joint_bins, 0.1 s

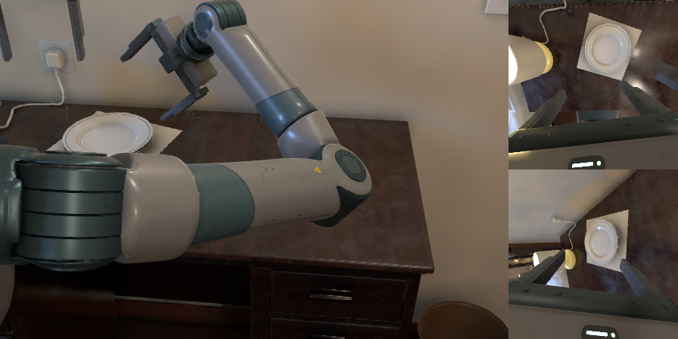R joints 57 41 -40 104 80 -74 78, 692 -149 196, 37 63 -68, -34 -59 -73, 128. L joints 100 15 -83 77 -83 101 -110, 669 42 266, 0 0 -100, 12 -99 0, 128. Torso joints 643. Camera -410 -477 778, 82 9 -57, 11 -99 0

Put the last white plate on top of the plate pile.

done
